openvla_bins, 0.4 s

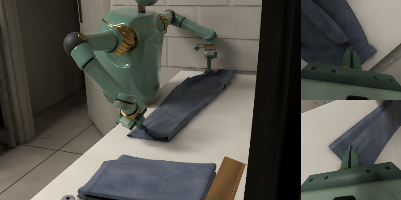R -43 110 1654, 25 51 82, 58 -76 29, 4. L 364 -188 2455, -2 98 17, 2 -17 98, 5. Base. Camera 700, -4 -94 -33

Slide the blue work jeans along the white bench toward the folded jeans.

126 128 129 129 128 130 3 127 128 128 128 128 128 0 128 128 128
